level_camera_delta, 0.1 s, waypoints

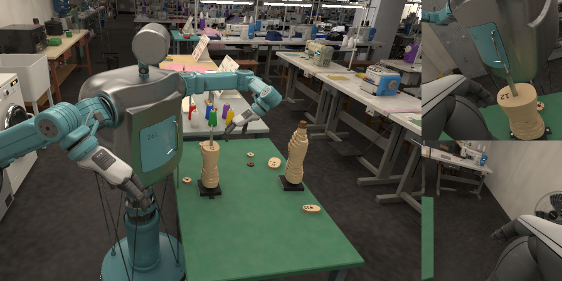R -172 443 569, 17 95 26, 83 0 -56, 96, tips 15 -11 123, 21 103 125, 4 104 125. L 129 566 1159, -18 95 26, 84 1 55, 78, tips 15 -1 125, 21 -93 126, 4 -95 125. Base. Camera 866, 2 46 89, 100 -4 0

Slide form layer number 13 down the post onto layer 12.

R500501501500501499500t500499500i500501499m500500500 L541504537500473499506t500504499i500497500m501499500 B500500500
